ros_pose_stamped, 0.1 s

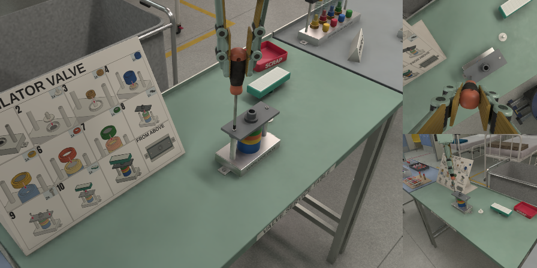R 839 497 288, 0 0 -100, -67 -75 0, 31. Camera 379 1066 736, 53 -54 -66, -71 -70 0
pose: {position: {x: 0.8389, y: 0.4966, z: 0.2881}, orientation: {x: -0.934, y: 0.356, z: 0.001, w: 0.000}}
gripper: {position: 0.0308}

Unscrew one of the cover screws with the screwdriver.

pose: {position: {x: 0.8374, y: 0.4959, z: 0.2851}, orientation: {x: -0.985, y: 0.171, z: 0.001, w: 0.000}}
gripper: {position: 0.0000}
